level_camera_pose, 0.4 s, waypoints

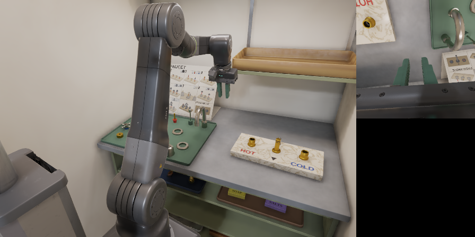R 181 379 918, 11 98 17, -86 0 51, 22. Camera 609, -3 47 88, 100 6 0
R545595480511598517414500551022

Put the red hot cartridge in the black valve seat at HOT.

R516605501506599508414501551022
